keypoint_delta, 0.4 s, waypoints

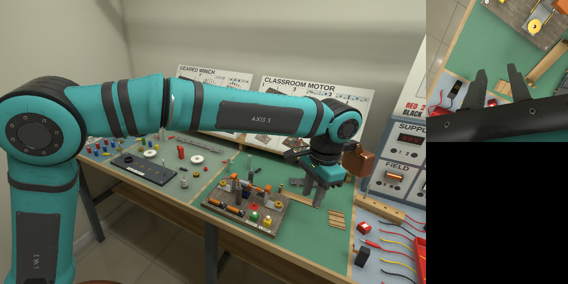R 269 428 469, 0 100 0, -28 0 96, 32. Camera 558, 0 49 87, 100 -1 0

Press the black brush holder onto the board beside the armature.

R583504420466500499535501495
